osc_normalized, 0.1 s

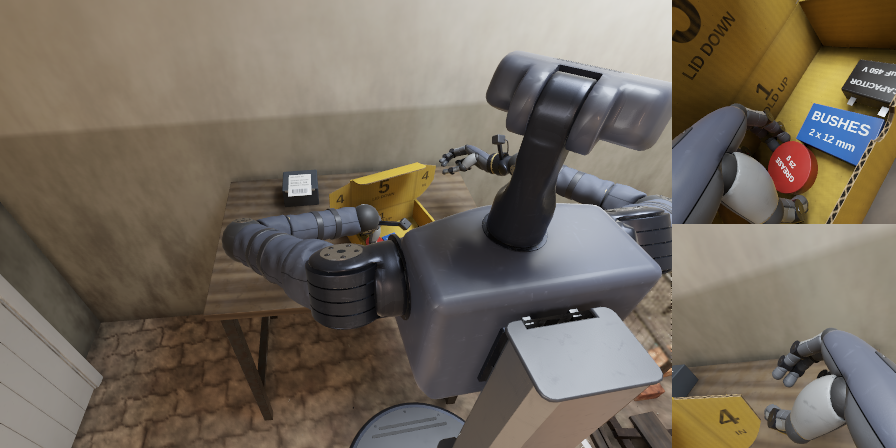R 642 -184 174, 23 81 -53, 97 -21 9, 27, tips 15 26 124, 24 68 125, 7 68 126, -10 40 66, -22 39 59. L 515 69 17, 0 -1 -100, -95 31 -1, 58, tips 14 -11 123, 23 -86 125, 6 -83 125, -10 -40 64, -22 -39 58. Base. Camera -278 274 873, 72 -9 -69, -16 -99 -4

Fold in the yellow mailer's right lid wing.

[-0.018, 0.060, -0.003, 0.000, 0.000, 0.000, 0.44, 0.000, 0.000, 0.000, 0.000, 0.000, 0.000, 0.000, 0.000, 0.000, 0.000, 0.000, 0.000, 0.000, 0.000, 0.000, 0.000, 0.000, 0.000, 0.000, 0.000, 0.000, -0.30, 0.000, 0.000, 0.000, 0.000, 0.000, 0.000, 0.000, 0.000, 0.000, 0.000, 0.000, 0.000, 0.000, 0.000, 0.000, 0.000, 0.000, 0.000]
